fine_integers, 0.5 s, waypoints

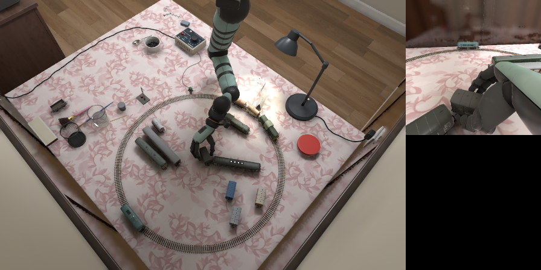R 353 -22 36, 54 26 -80, 54 -83 10, 43, tips 15 18 124, 23 76 126, 5 76 125, -13 76 122, -34 76 109. Base. Camera 861 57 1191, -46 -8 -88, -19 98 1
35329,-2232,3617,-27681,-8689,-9569,4332,1499,1758,12449,2310,7608,12587,500,7572,12513,-1337,7606,12191,-3420,7627,10933,0,0,0

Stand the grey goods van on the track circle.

35329,-2234,3622,-27681,-8689,-9569,1401,1537,2853,12336,2204,6608,12551,500,6668,12514,-1267,6327,12191,-3174,6431,10935,-11,6,1
